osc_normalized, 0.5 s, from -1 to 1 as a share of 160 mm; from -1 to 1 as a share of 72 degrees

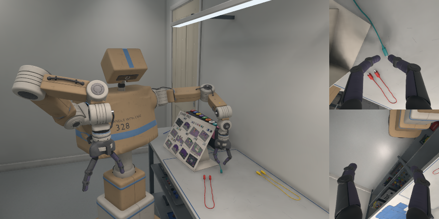R 338 -319 270, 0 0 -100, 0 100 0, 126, tips 0 -74 146, 0 74 147. L 394 421 65, 0 0 -100, 97 23 0, 17, tips 0 17 146, 0 -16 146. Base. Camera 969 -683 699, -66 71 -25, 73 68 0

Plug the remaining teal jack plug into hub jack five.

[0.001, -0.003, -0.001, 0.000, 0.000, 0.000, -1.00, 0.000, 0.000, 0.000, 0.000, 0.000, 0.000, 0.001, -0.002, -0.074, 0.000, 0.001, -0.007, 0.73, 0.000, 0.000, 0.000, 0.000, 0.000, 0.000, 0.000, 0.000, 0.000]
